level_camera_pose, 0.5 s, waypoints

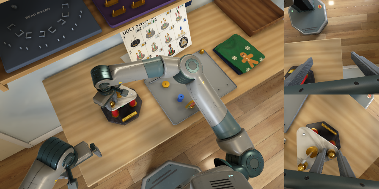R -150 895 366, 0 100 0, -52 0 -85, 36. L -233 813 87, 0 100 0, -84 0 -55, 128. Base. Camera 1054, -1 91 42, 100 1 0
R462724342500600500448500415036 L442703272500600500416500445128 B500500500

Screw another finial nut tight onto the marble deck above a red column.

R463724342500600500413500451003
